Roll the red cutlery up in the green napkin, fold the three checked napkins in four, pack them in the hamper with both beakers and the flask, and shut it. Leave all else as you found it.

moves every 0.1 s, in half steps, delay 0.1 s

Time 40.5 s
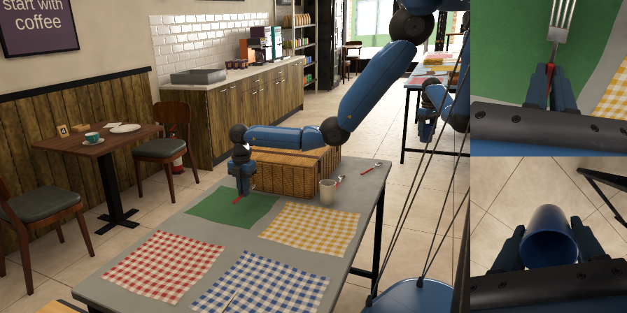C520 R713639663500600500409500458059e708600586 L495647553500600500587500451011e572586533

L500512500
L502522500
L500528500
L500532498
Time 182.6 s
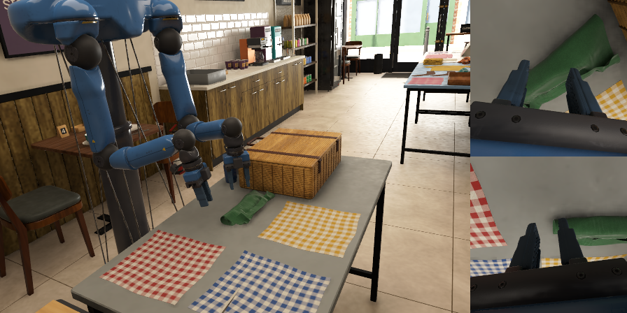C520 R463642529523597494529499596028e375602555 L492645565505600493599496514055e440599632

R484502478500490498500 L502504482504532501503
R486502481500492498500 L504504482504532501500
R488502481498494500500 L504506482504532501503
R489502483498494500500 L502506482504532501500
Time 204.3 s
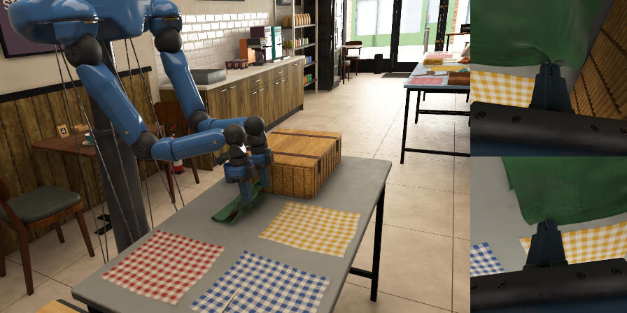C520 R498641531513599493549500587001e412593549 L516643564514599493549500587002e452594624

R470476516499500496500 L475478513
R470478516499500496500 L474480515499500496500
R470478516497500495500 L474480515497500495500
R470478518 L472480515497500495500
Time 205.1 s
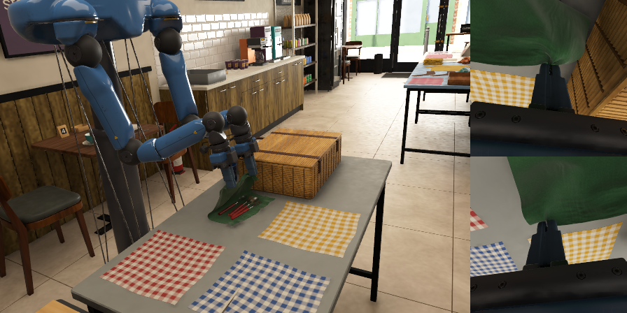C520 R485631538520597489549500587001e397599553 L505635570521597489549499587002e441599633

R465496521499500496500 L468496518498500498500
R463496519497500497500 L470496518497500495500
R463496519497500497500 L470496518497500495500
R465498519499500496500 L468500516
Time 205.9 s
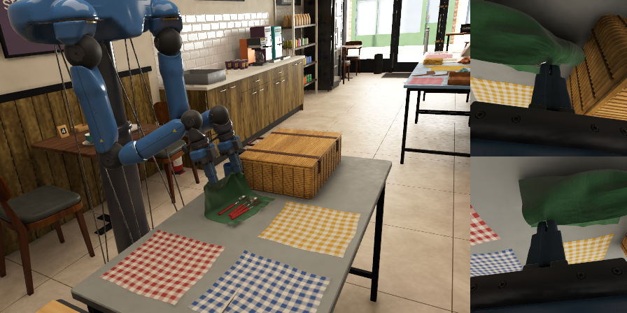C520 R468631548525596486549500587001e377602556 L490635578526595486548500587002e427602648

R468520518500500498500 L472518517
R468522518 L472516517
R470520516 L472516515
R474516515 L477514512500500498500
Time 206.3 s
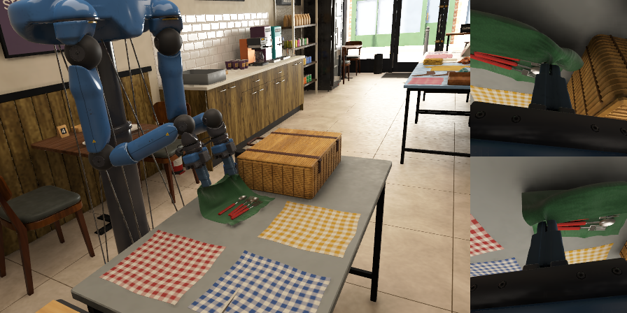C520 R462635551526595486549500587001e370602556 L485638581527595485548500587002e424602653

R479512512498500500500 L484510509
L491506504
R498502502 L498502502
hold
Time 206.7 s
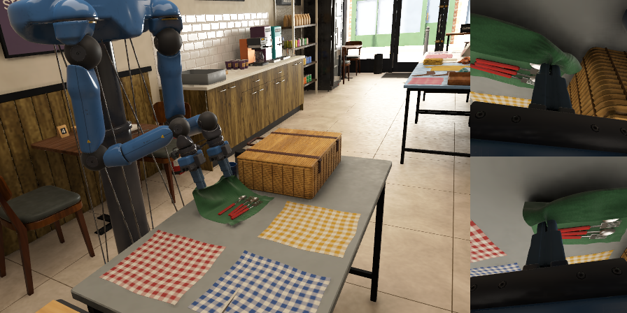C520 R457638554526595485549501587001e365602555 L481641583528595486548499588002e421602657

hold
hold
hold
R493508505502500500500 L493506505
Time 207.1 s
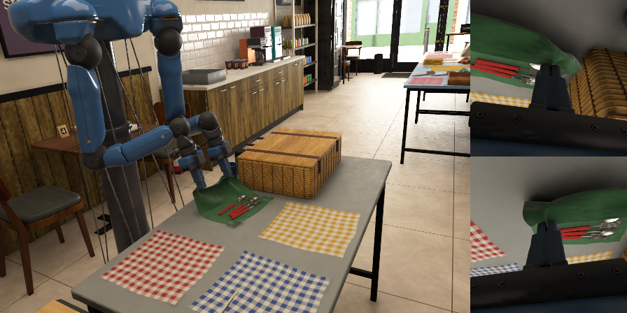C520 R457638554526595485549500587001e365602555 L481641583527595486548499587002e421602657

R486516509 L486512509
R479522512502500502500 L479516512500500502500
R476524515501500504500 L477518513
R476524517503500505500 L476522515
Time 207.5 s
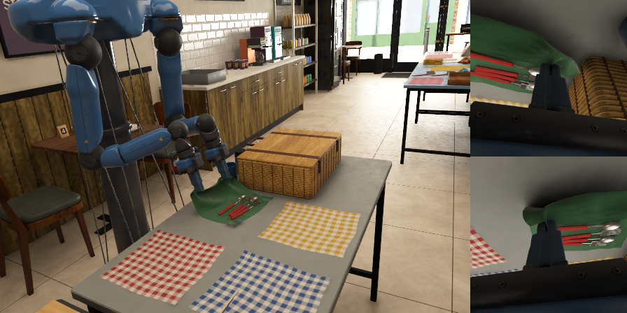C520 R454642556525596486549500587001e362601554 L477644585527595486548500588002e419601659

R478524516503500505500 L476522515
R479528512503500505500 L477524513502500502500
R481530512503500505500 L479524510501500504500
R483532511503500505500 L484528509503500505500
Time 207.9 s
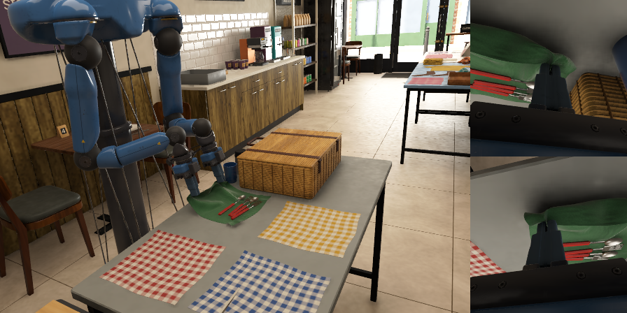C520 R449648559521597488549500587001e359601553 L472649588526596486548500588002e417600665

R486532507505500507500 L488530508503500505500
R494534501505500507500 L493532505503500507500
R502534498503500505500 L500532500505500507500
R507528497503500505500 L507526497505500507500
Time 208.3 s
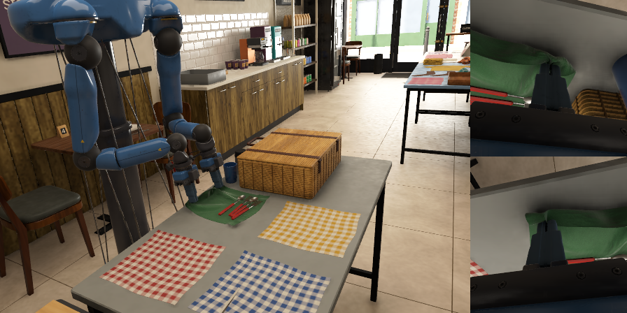C520 R447656560517598490549500587001e358601553 L470656590522597488548500588002e416600665

R509520496 L507518495
R505510497 L504510499502500502500
hold
hold
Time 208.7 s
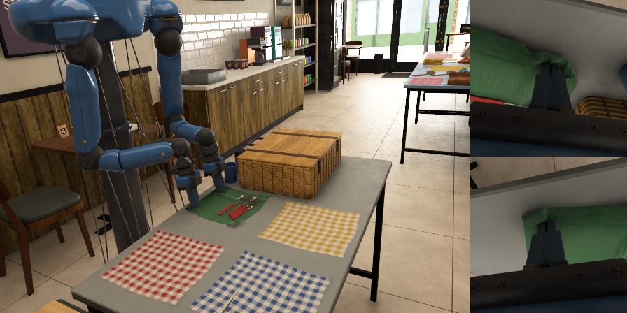C520 R448659559515598492549500587001e360601554 L471659589518598490548499588002e418601662

hold
R500500500500500500523 L500500500500500500522
hold
hold
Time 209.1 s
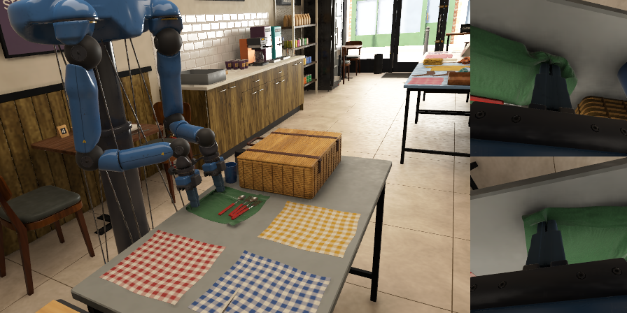C520 R448659560515598492549500587001e360601554 L471659589519598490548499588002e418601662

hold
hold
hold
hold
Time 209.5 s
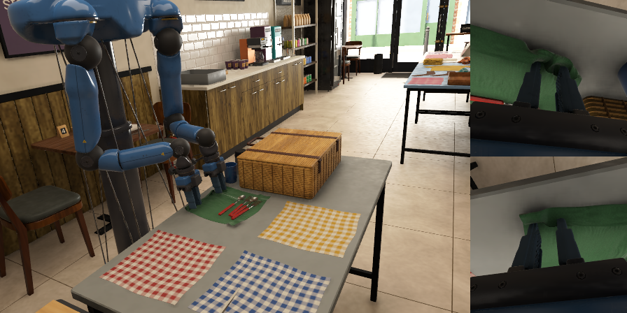C520 R448659560515598492549500587024e360601554 L471659589519598490548499588024e418601662

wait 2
R500488500 L500486500
R500474500 L500472500
R502460498 L502460498
R510450492500500502500 L509452494
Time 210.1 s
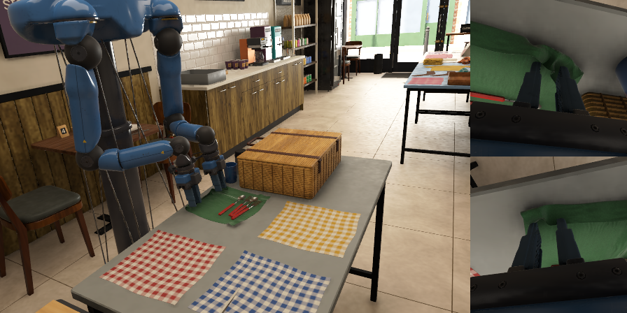C520 R448657560515598492549500587024e360601554 L471656589519598490548499588024e418601662

R532458476501498504500 L535458481502496502500
R555474461503494505503 L562474470503494507503
R568488451503494505500 L578488461504494509500
R572496448503494507505 L582496458505494507505
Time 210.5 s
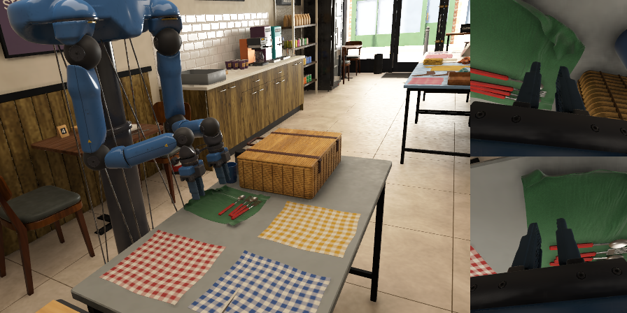C520 R455648555513599493547500588024e368602556 L479648585517598491546500589024e422602654

R572498448503492507500 L580496460503492507500
R570496447501492504500 L578494461503492507500
R568494447501494504500 L578494461503494507500
R570494447501494504500 L580494462503494505503
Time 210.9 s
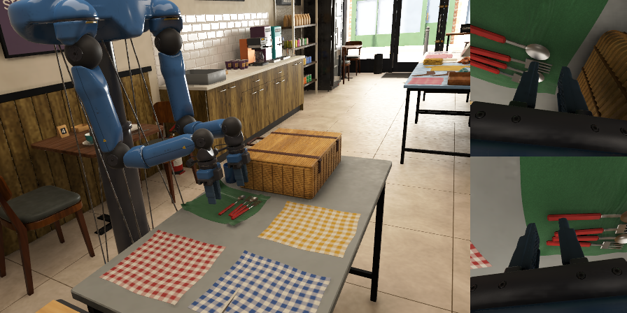C520 R471647543509600496542500591029e387601554 L497647576511599495541500591029e437600638

R570496449501494504500 L578496461503494505500
R566500451501494504503 L573500462503494507500
R549514461502496502500 L557514471501494504500
R532528474502498502500 L539526482
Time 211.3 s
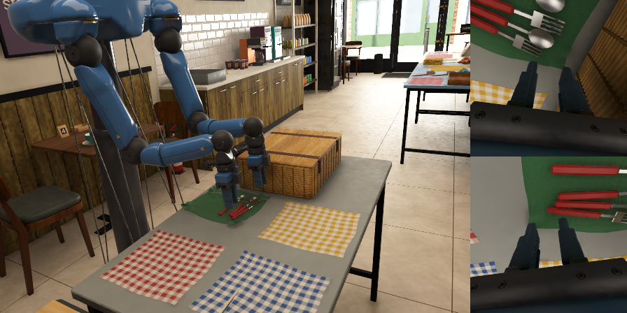C520 R486647531505600498537500593029e405596549 L514647568506600498537500593032e453594624

R517528485500498500500 L522528492500500500500
R508520493 L511520496
R502510498 L502510498
hold
